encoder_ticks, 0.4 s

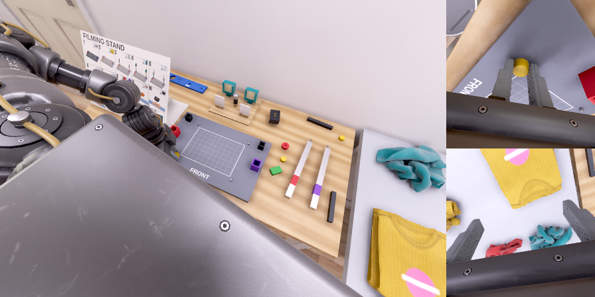R joints -35 129 42 117 -75 27 145, 436 -411 313, 0 0 -100, 0 100 0, 110. L joints 77 84 -122 135 -39 -28 75, 275 390 15, 17 -20 -97, 76 65 0, 21. Torso joints 712. Base. Camera 104 40 632, 41 30 -86, 59 -81 0
1650,3511,2522,3378,1197,2356,3700,110,2924,3002,666,3587,1602,1729,2897,21,712,0,0,2048

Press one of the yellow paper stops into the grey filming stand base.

1648,3515,2523,3375,1198,2357,3700,110,2908,2992,660,3570,1627,1729,2880,0,711,0,0,2048
